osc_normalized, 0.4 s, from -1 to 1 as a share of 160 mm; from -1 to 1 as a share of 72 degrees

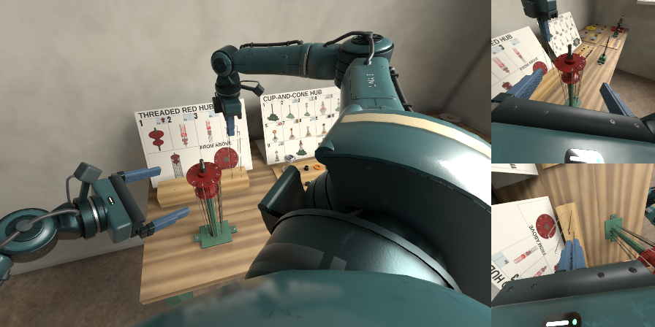R 432 -499 280, 1 -1 -100, -76 65 -1, 2. L 373 -209 314, -17 -92 -34, -94 25 -21, 110. Base. Head -55 43. Camera 76 -68 659, 42 -60 -68, -82 -57 0

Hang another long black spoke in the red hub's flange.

[0.000, 0.000, 0.091, 0.000, 0.000, 0.000, 0.99, 0.000, 0.000, 0.000, 0.000, 0.000, 0.000, -1.00, 0.000, 0.000, 0.000, 0.000, 0.000]
